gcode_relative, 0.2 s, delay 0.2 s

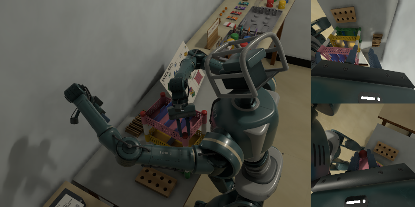R 231 116 344, -33 41 -85, 78 63 0, 23. L 548 245 418, -12 -35 -93, 95 -32 0, 34. Base. Camera -150 789 1291, 43 -57 -70, -85 -52 -10

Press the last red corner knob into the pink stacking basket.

T1 G91 G1 X0.2 Y-0.5 Z-8.3 A-0.5 B-0.6 C-0.1 S0.0
